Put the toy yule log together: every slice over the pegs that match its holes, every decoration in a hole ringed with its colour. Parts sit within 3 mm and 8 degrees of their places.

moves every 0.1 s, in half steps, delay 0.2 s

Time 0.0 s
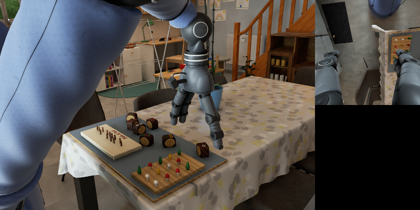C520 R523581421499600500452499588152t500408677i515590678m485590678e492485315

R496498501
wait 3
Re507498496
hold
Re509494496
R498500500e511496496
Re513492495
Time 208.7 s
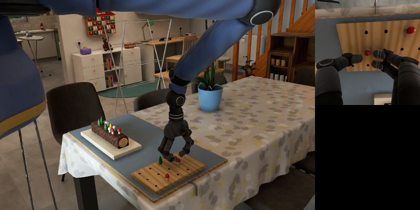C520 R515655507500600499415500447023t500476659i515522660m485522660e561500439

R498508498
hold
hold
hold
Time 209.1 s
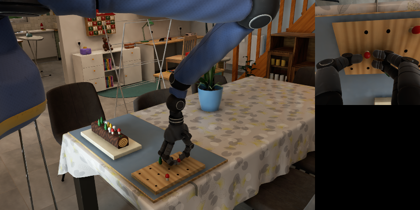C520 R515658507500600500415500447023t500476659i515522660m485522660e561501439

hold
R498498498
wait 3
R498496498t500506500i500495500m500495500
hold
Rt500505500i500495500m500495500
Rt500503500i500495500m500495500
Rt500503500i500495500m500495500
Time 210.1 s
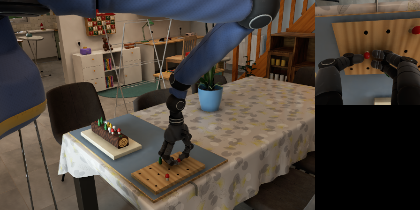C520 R515658507500600500415500447014t500481659i515518660m485518660e561501439

Rt500503500i500495500m500495500
Rt500498500i500500499m500495500
Ri500501499m500495500
Rt500501499i500499499m500498500
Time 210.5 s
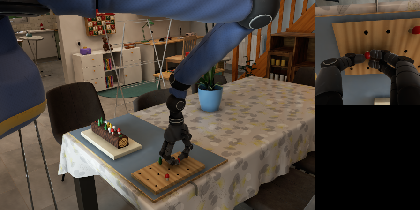C520 R515658507500600500415500447007t500483659i515514661m485512660e561501439

Rt500504498i500497499m500500499
Rt500505498i500496499m500500499
hold
R498492498i500496499
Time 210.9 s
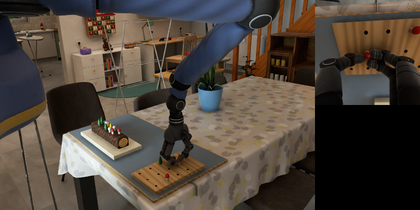C520 R515658507500600500415500447006t500483658i515514660m485509660e561501439

R498486498
R498480500i500495498
R498476498m500499500
R496456501
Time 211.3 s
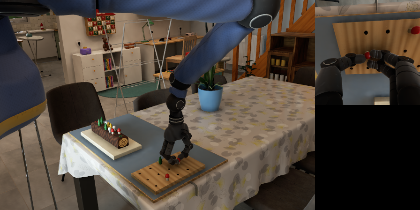C520 R515657507500600500415500447005t500484658i515514661m485509659e561500438

R491426504
R477400517500498500500e504450499
R458390533500496500500
R437394552498494498500
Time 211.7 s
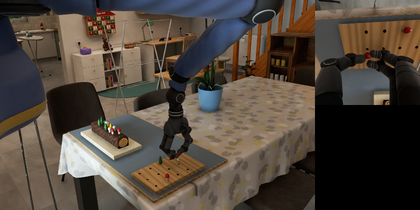C520 R514645508500600501415500447005t500484658i515514660m485508659e563494435

R422406568498494498500
R412424578e472470598
R405440581498496500500e462474610
R399452585498494500500e453478618
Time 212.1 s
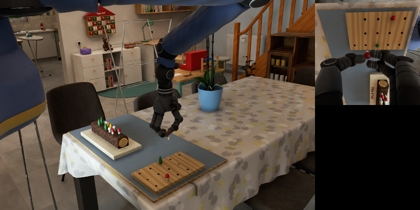C520 R501625519500600501417501444005t500484658i515514660m485508659e559486449

R399462585498494500500e448486613
R397468585500494500500e442492612
R397476585500494500500e439500607
R396474589500494500500e435492606
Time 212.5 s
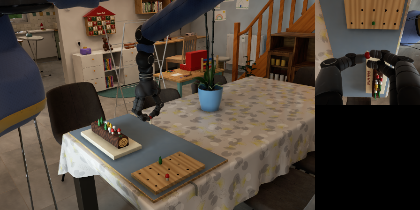C520 R481617537500600500419500441005t500484658i515514660m485508659e548482474

R396484587500494500500e428498603
R396482587502494500500
R397486585500494500500
R396482589500494502500
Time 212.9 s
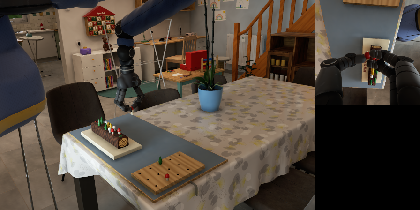C520 R460613555500600500422500437005t500484658i515514660m485508659e531481496

R396490587502494502500e410504585
R398496587502494500500e403504584
R396504589e399516581
R399520585502496500500e397526573
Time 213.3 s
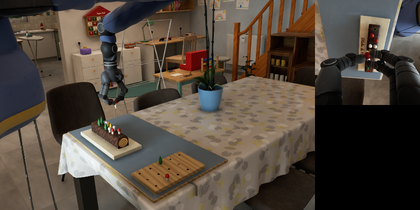C520 R438611574500600500425500434005t500484658i515514660m485508659e512481515

R406546577502496500500
R424566565502496500500
R449598541502496500500
R476600519t500502500i500495497
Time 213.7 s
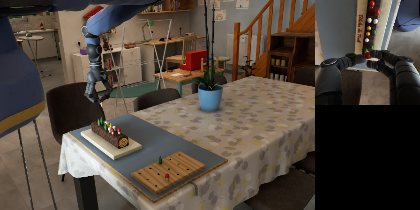C520 R418617591500600499427499432005t500484658i515514660m485508659e490489529

R493578506
R500546500
R502518498e500512498
R500504498e502502498
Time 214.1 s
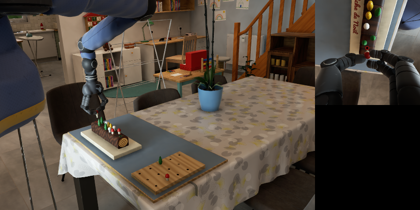C520 R413635596500600499428499431005t500484659i515514660m485508659e483500531

Re498502500
hold
hold
hold
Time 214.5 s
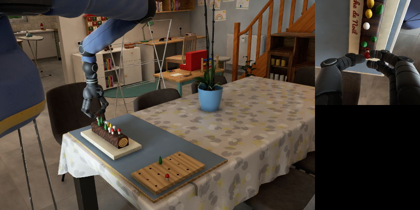C520 R413637596500600500428500431005t500484659i515514660m485508659e483500531

hold
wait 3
R497498497
hold
hold
